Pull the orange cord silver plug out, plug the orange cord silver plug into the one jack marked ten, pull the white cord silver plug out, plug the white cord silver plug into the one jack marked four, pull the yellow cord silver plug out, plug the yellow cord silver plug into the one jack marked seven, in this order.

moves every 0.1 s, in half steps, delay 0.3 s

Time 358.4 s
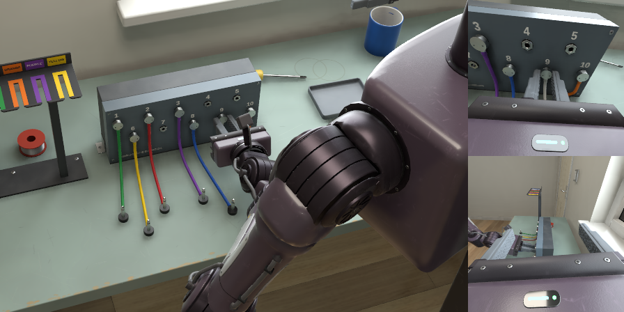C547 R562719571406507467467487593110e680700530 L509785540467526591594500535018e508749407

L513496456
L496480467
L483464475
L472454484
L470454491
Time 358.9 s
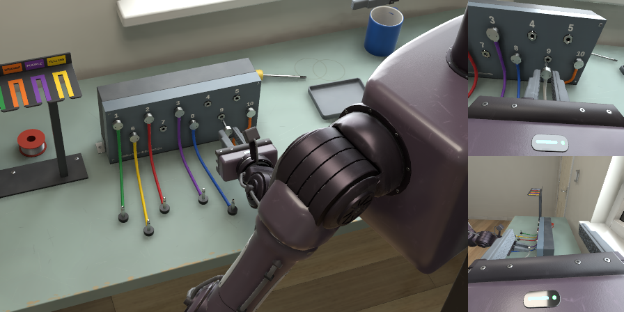C547 R562718569406507467467487593110e680700530 L512784530467526591594500535018e508748400

L478468495
L489484499
hold
L499498498
hold
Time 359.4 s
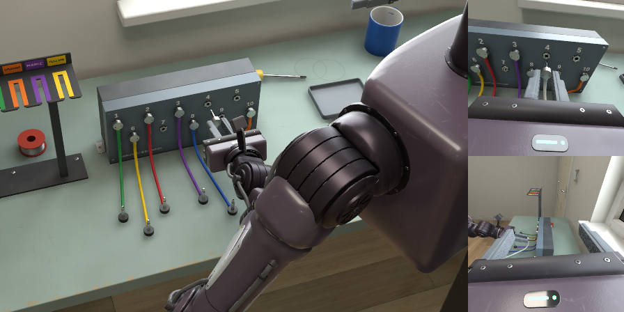C547 R562719570406507467467487593110e680700530 L505774528467526591594500534018e501744395

hold
hold
hold
hold
hold
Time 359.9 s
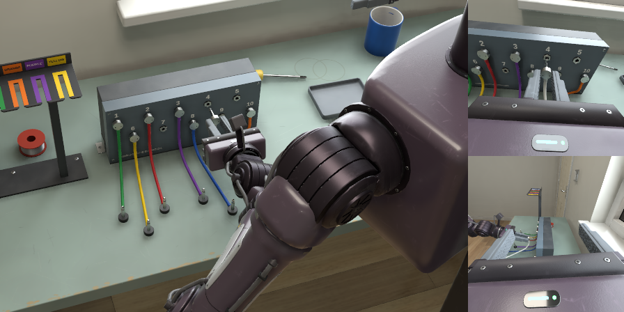C547 R562719570406507467467487593110e680700530 L505774528467526591594500535018e501744395

L497498505
L494500512
L494498512
L494498512
L494498512
